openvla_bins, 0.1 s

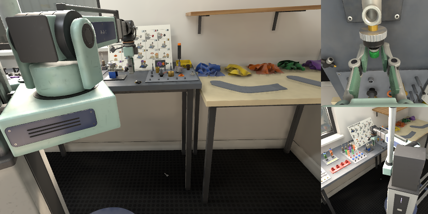R -166 -211 1064, 5 90 44, 3 -44 90, 23. Base. Camera 1161, -5 -90 -44

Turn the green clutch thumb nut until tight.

128 128 129 128 128 128 60 128 128 128
